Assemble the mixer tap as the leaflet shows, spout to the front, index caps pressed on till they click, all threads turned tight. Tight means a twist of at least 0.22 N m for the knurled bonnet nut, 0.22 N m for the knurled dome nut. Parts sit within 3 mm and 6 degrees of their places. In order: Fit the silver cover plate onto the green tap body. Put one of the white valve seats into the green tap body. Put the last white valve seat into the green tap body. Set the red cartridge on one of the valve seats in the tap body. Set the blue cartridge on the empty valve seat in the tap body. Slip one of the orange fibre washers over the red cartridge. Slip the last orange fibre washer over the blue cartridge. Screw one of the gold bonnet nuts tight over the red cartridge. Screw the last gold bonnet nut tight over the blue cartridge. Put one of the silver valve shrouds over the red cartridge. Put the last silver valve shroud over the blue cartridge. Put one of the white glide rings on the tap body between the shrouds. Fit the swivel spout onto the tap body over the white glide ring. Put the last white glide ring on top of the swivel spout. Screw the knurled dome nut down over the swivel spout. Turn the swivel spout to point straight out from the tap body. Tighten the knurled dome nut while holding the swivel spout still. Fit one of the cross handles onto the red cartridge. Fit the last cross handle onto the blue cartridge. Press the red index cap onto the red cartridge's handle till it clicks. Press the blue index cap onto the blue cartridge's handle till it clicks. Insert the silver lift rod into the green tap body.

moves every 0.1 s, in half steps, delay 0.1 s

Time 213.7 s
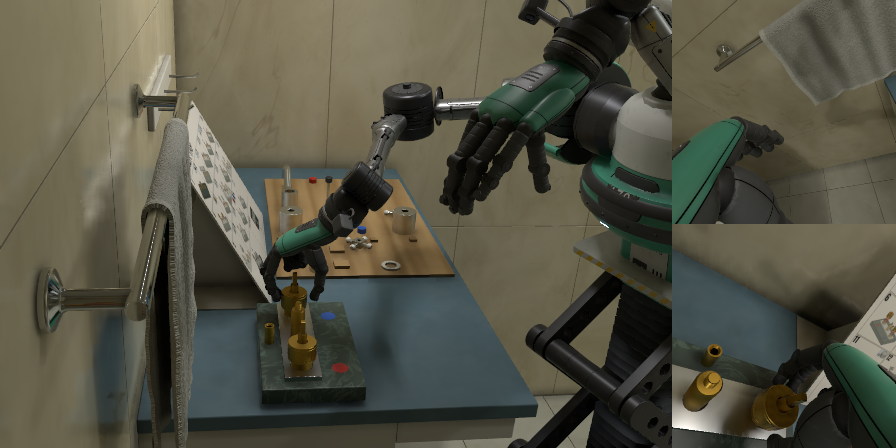C524 R490650522500600500402500520048t509516623i526577625m507580626r490542558l478541553e539593600 L545569432501600500590499544096t515512623i521394624m504394625r487393622l472396602e625577419

R500498500m499498500l500500503
R499486503t503500500i499499500r500500504l500500503
R500470509t502498500i500501500m500502500r500500502l500500502
R498468537t501493500i500507500m500507500r500500502
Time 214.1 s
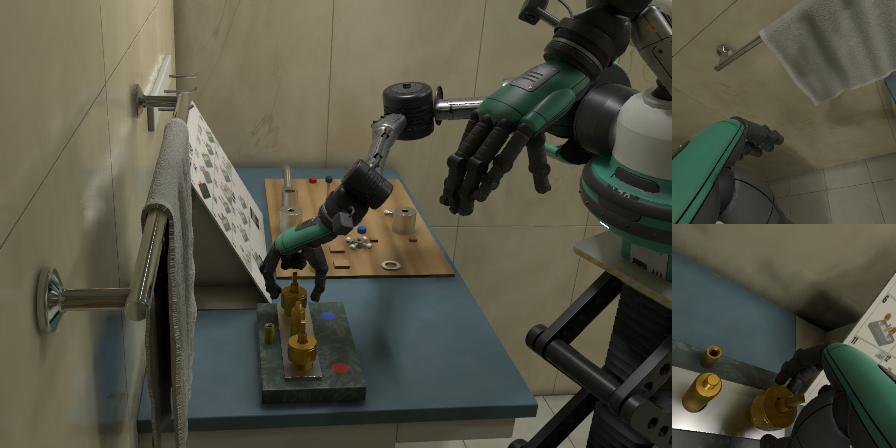C524 R490649522500600500402500520050t514514624i524579625m506579625r490541564l478540557e539592600 L545569432501600500590499544096t515512623i521394624m504394625r487393622l472396602e625577419

R496476566
R493488592l501500501
R494494603
R494498607502498499500e542484586
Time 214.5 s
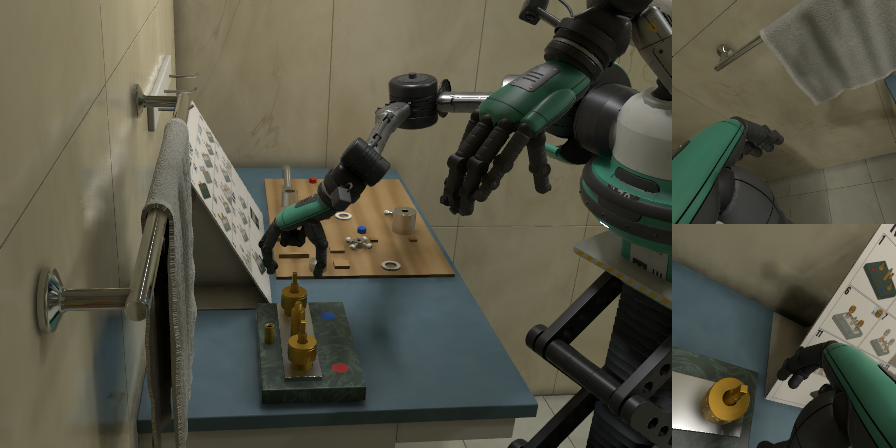C524 R489644537500600500402500520063t515508624i524586625m506586625r490541566l479540559e543590611 L545569432501600500590499544096t515512623i521394624m504394625r487393622l472396602e625577419

R494500607l500499501e546480582
R493500605
R493500605499500498500
R493498605
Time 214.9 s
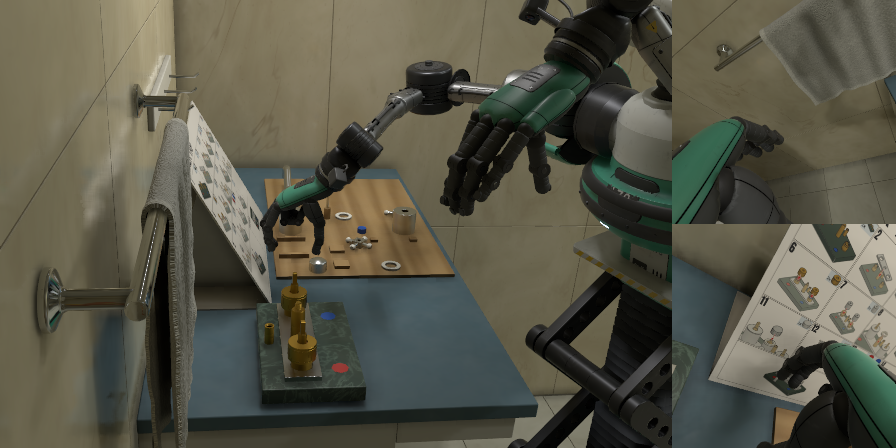C524 R488644559500600500402500519064t515507624i524586625m506586625r490541566l479539560e552587628 L545569432501600500590499544096t515512623i521394624m504394625r487393622l472396602e625577419

R494500607500498500500
R494500607
R493498605
R493498605
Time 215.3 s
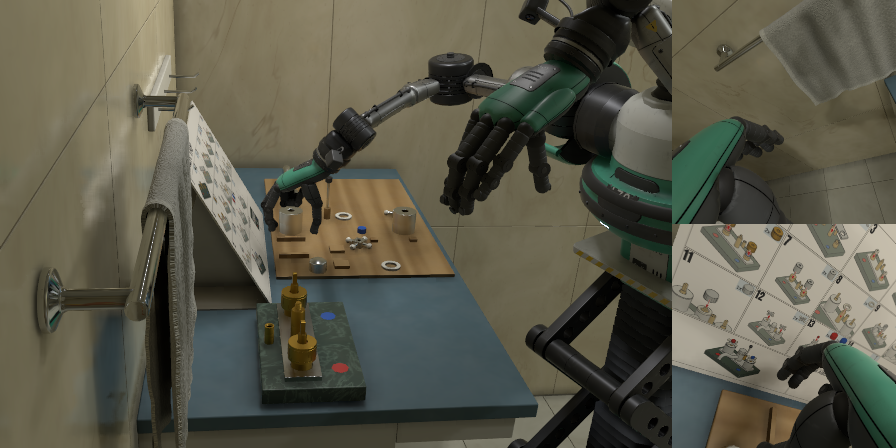C524 R486644582500600500402500518064t515507624i524586625m506586625r490541566l478539560e565585641 L545569432501600500590499544096t515512623i521394624m504394625r487393622l472396602e625577419

R493500605
R493500605500498500500
R493500605
R493498601
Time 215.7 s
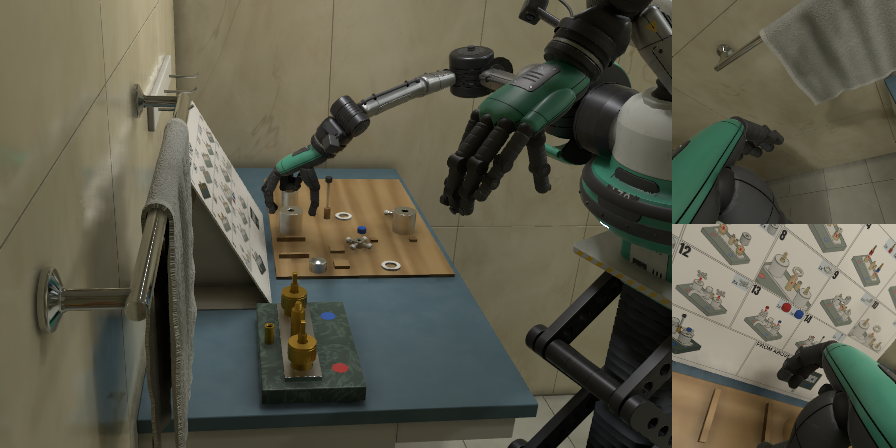C524 R485644604500600500401500517064t515507624i524586625m506586625r490541566l478539560e577582648 L545569432501600500590499544096t515512623i521394624m504394625r487393622l472396602e625577419

R493498592
R495502569
R497506544500500500500
R499504521
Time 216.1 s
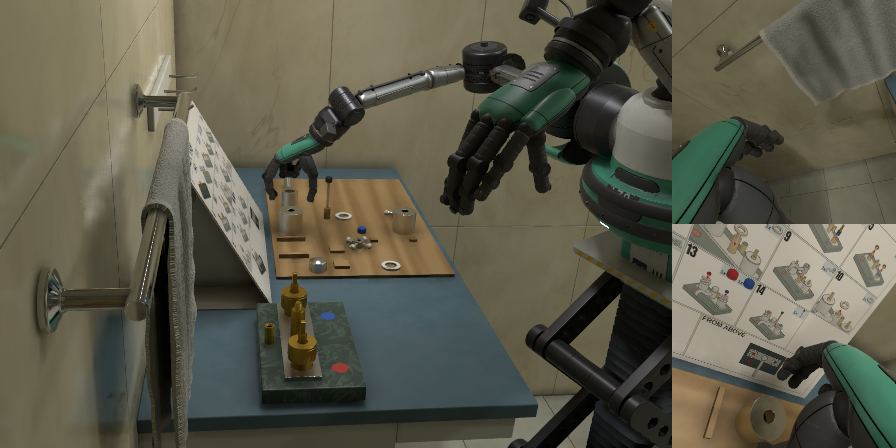C524 R483645621500600500401500516064t515507624i524586625m506586625r490541566l478539560e584580652 L545569432501600500590499544096t515512623i521394624m504394625r487393622l472396602e625577419

hold
hold
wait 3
R499502498
hold
